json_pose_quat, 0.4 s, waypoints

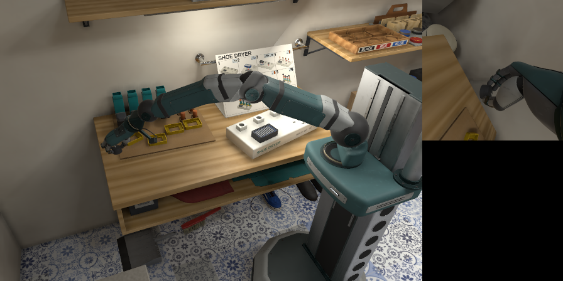R 755 -395 930, 4 -50 -87, 100 9 0, 25, tips 15 29 123, 24 71 125, 6 69 125. Base. Camera 797 653 1751, -29 -73 -62, -93 36 1
{"arm": {"position": [0.755, -0.395, 0.930], "rotation": [0.191, 0.653, 0.711, -0.176], "gripper": 0.025, "thumb": [0.015, 0.029, 0.123], "index": [0.024, 0.071, 0.125], "middle": [0.006, 0.069, 0.125]}, "base": [0.000, 0.000, 0.000]}

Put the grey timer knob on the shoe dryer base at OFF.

{"arm": {"position": [0.754, -0.395, 0.930], "gripper": 0.010, "thumb": [0.019, 0.055, 0.113], "index": [0.022, 0.053, 0.120], "middle": [0.006, 0.056, 0.120]}, "base": [-0.129, 0.000, 0.002]}
